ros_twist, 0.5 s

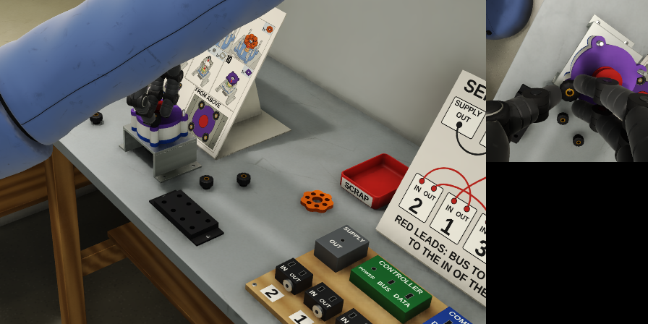R 581 -54 134, 0 0 -100, 92 38 1, 11, tips 0 -17 177, 15 16 178, -15 16 178. Camera -159 -977 832, 60 57 -56, 71 -70 5

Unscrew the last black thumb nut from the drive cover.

twist: {linear: {x: 0.001, y: -0.002, z: -0.003}, angular: {x: 0.00, y: 0.00, z: 0.79}}
gripper: {position: 0.000}
thumb: {thumb_x: 0.000, thumb_y: 0.006, thumb_z: -0.003}
index: {index_x: 0.000, index_y: -0.004, index_z: -0.002}
middle: {middle_x: 0.000, middle_y: -0.004, middle_z: -0.002}
